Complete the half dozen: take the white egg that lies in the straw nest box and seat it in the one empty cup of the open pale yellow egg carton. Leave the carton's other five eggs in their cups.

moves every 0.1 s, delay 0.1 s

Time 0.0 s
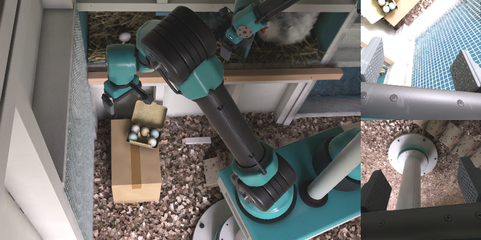C558 R570758492500600501572499569094 L476757428500600500428500431094

hold
L496502506500503501500
L489505516501509503500
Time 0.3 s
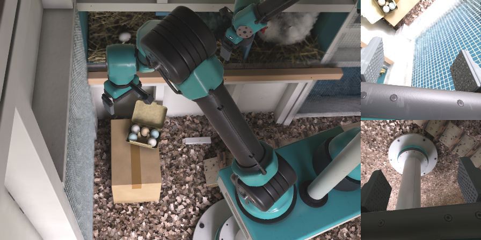C558 R570758492500600501572499569094 L475757428500600500428500431094

L483509528501515504500
L478511537501519506500
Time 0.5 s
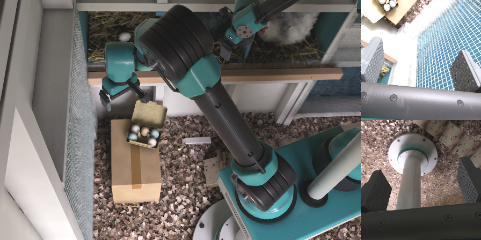C558 R570758492500600501572499569094 L472758432497600501422499437094

L475514544501523508500
L474516550502527509500
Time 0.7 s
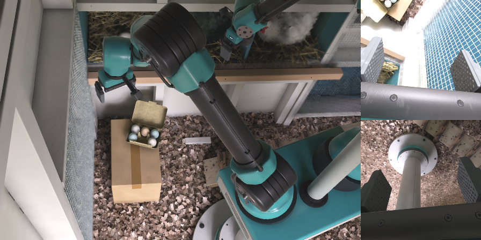C558 R570758492500600501572499569094 L467761441493600502414495450094

L475519554501528509500
L477520556501529509500
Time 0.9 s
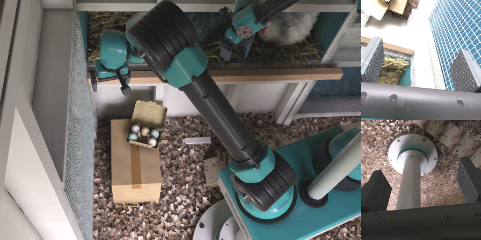C558 R570758492500600501572499569094 L462765452488599505406490469094

L480522557501530510500
L483522556501529510500
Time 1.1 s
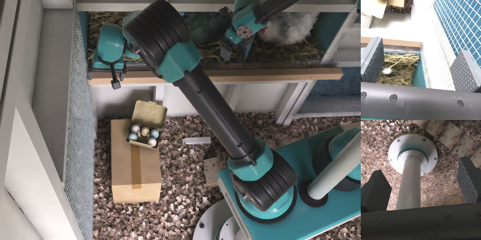C558 R570758492500600501572499569094 L457770464483598509402484490094

L486526557500530510500
L489527556499530511500
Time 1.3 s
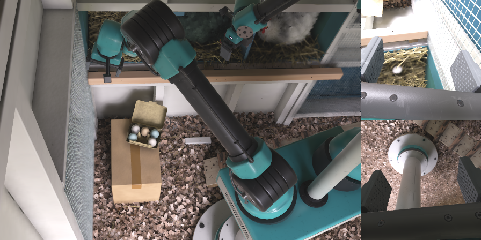C558 R570758492500600501572499569094 L454775476478597513403476511094

L493529555498530511500
L497531556498531511500
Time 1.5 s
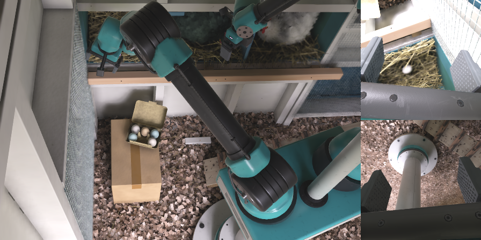C558 R570758492500600501572499569094 L452781488474595517410469532094

L500534555497532512500
L501534551496532513500
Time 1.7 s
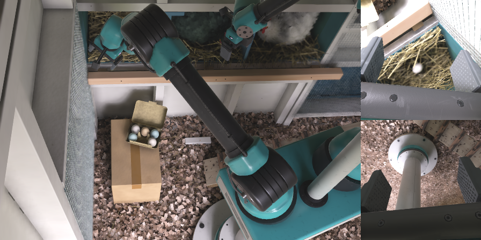C558 R570758492500600501572499569094 L451788500471593521423464553094

L503537549495533514500
L504536544495532515500
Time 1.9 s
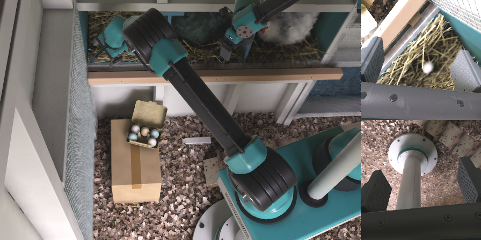C558 R570758492500600501572499569094 L452796510467591525442460571094

L502536540493531517500
L499535535492531518500
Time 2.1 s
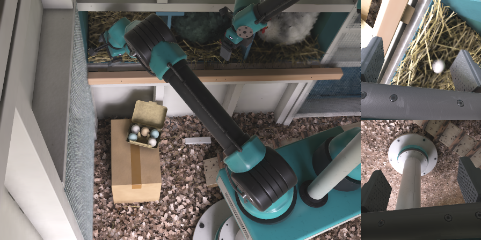C558 R570758492500600501572499569094 L453804519464588529465458584094

L496532531492529519500
L493528529492528520500
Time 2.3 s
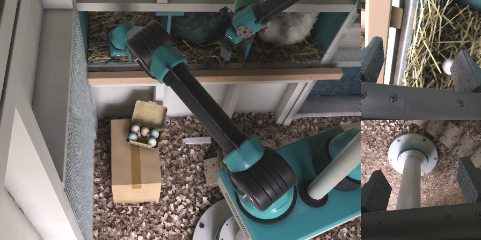C558 R570758492500600501572499569094 L452811526459585532491461592094

L492522531492528522500
L490515534492528523500
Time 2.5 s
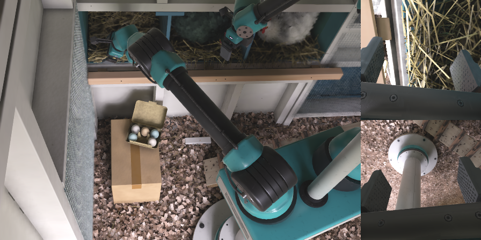C558 R570758492500600501572499569094 L451817533454581536515467593094

L494508539494527523500
L499503544497526522500
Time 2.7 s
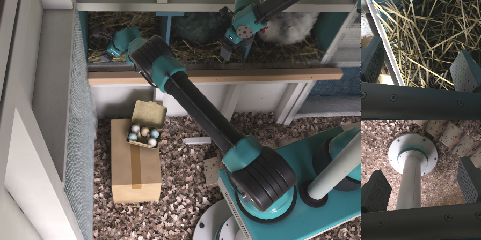C558 R570758492500600501572499569094 L449819540448575542539477589094

L507502547499524519500
L514501545501521515500
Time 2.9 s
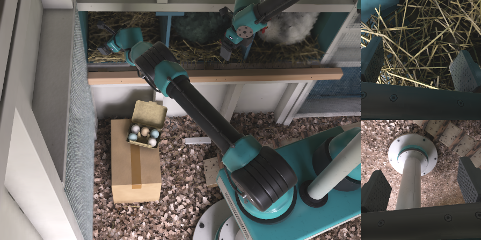C558 R570758492500600501572499569094 L449820550446568550558486581094

L519501539502517512500
L519502530501514509500
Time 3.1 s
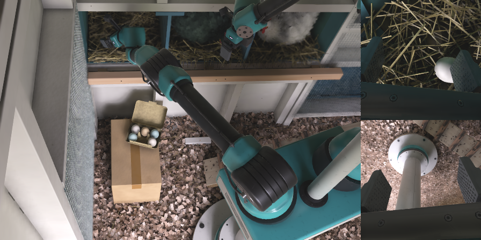C558 R570758492500600501572499569094 L453820559447562558570492571094

L518502524501512507500
L514501518501509506500
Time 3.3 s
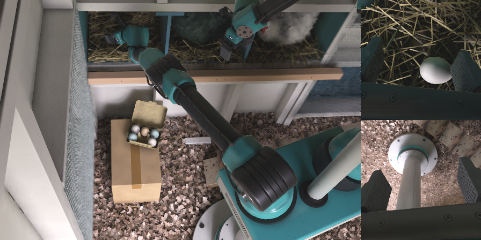C558 R570758492500600501572499569094 L457821565450559563577497564094

L509502511501506504500
L505501505
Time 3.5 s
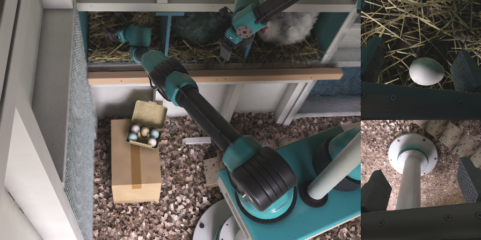C558 R570758492500600501572499569094 L460821568451556567580500559094

hold
hold
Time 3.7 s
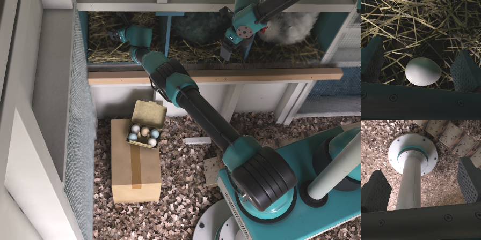C558 R570758492500600501572499569094 L461821569452556567581500558094

L500500500499500500500
L501501500497503499500
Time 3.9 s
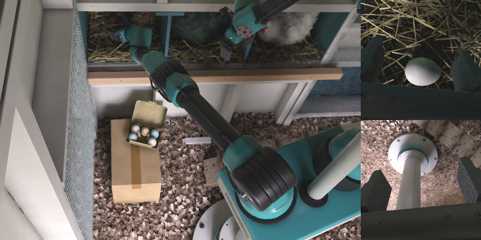C558 R570758492500600501572499569094 L461821569452556567581500558094

L502503500496507497496
L503505500495510496500
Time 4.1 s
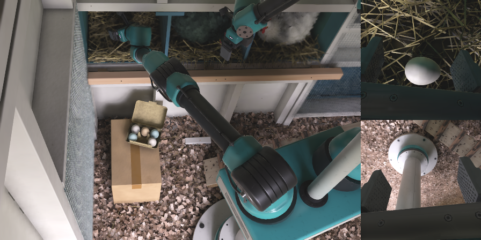C558 R570758492500600501572499569094 L461822569455558567583500556094

L504505500496512496496
L505505501499514497500
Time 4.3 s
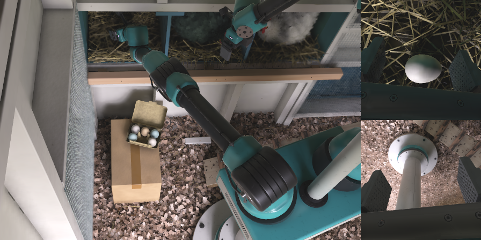C558 R570758492500600501572499569094 L462823569462562569587500548087

L504506501502515499496
L504504503504513500500
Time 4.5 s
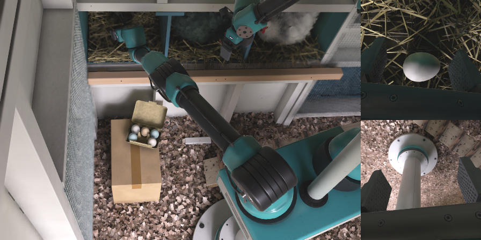C558 R570758492500600501572499569094 L463824569471562573592498539083

L502502502504508500496
L502504500503505501500
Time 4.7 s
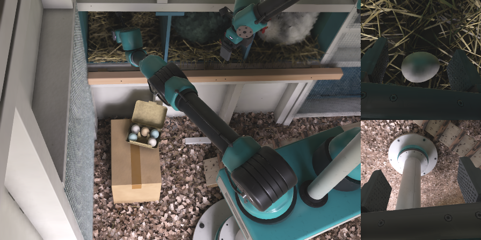C558 R570758492500600501572499569094 L464824569477560577595497530079

L501506498502503501500
L502505498503503501496
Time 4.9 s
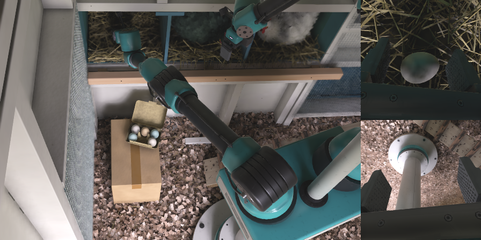C558 R570758492500600501572499569094 L464826569479559578596497527079

L502503499504504502500
L503506498505504503496
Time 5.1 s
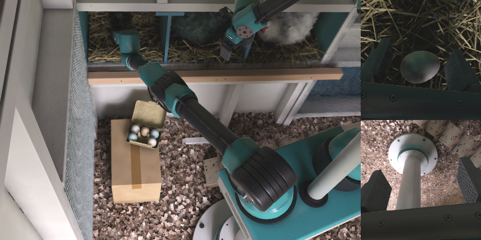C558 R570758492500600501572499569094 L464826569481557580597497525075

L503506499506503503500
L501506499505502502500
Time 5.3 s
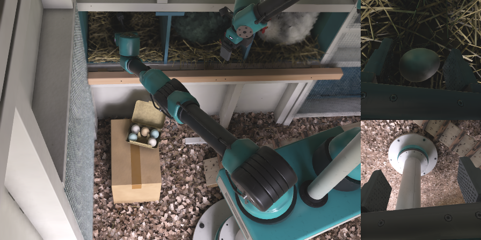C558 R570758492500600501572499569094 L465828569482553583598499522071

L501504500503501502500
hold
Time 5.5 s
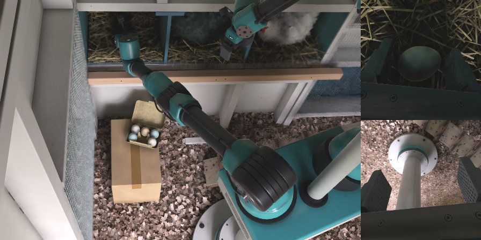C558 R570758492500600501572499569094 L465829568482551584598499521071

hold
L499500500500500500496
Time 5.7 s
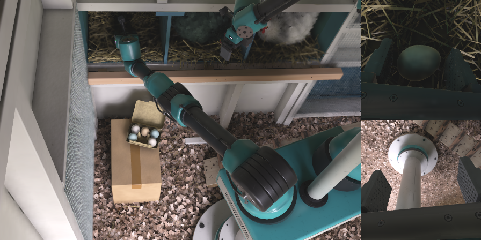C558 R570758492500600501572499569094 L465829569482550585598500521071

hold
L500500500500500500496
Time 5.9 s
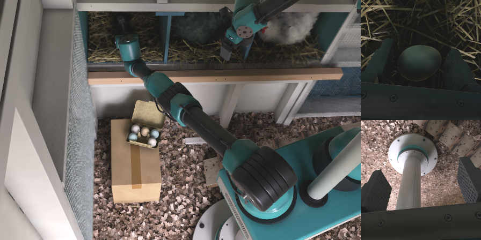C558 R570758492500600501572499569094 L465829569482550585598500520067

L500500500500500500496
L500500500500500500496
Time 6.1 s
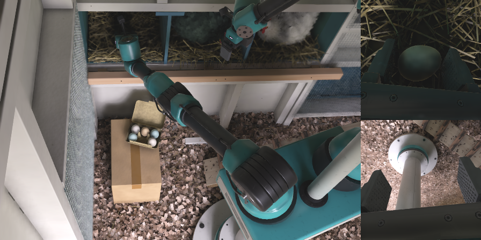C558 R570758492500600501572499569094 L465829569482550585598500520063

L500500500500500500496
L500500500500500500496
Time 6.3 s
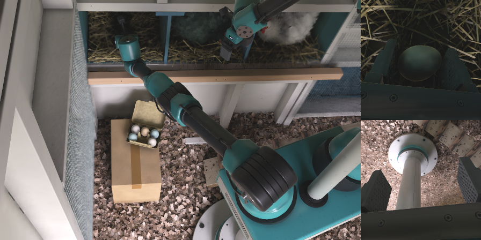C558 R570758492500600501572499569094 L465829569482550585598500520059

L500500500500500500496
L500500500500500500496
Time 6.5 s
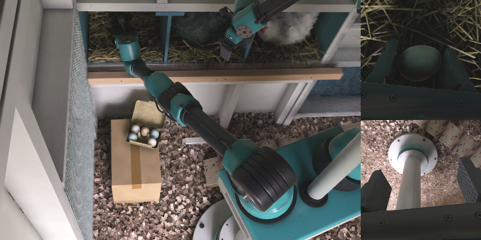C558 R570758492500600501572499569094 L465829569482550585598500520057

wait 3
L500499500498502499500
L499497499495504498500
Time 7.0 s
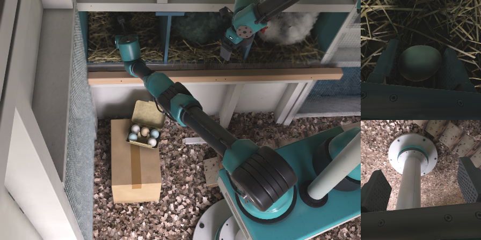C558 R570758492500600501572499569094 L465829569482550585598500520056

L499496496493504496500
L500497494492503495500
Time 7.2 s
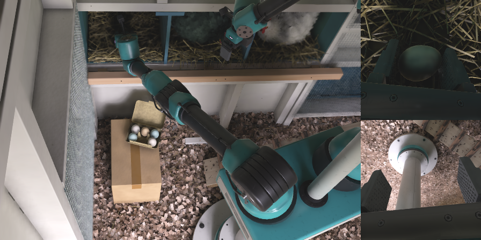C558 R570758492500600501572499569094 L465829569485553584598500518056

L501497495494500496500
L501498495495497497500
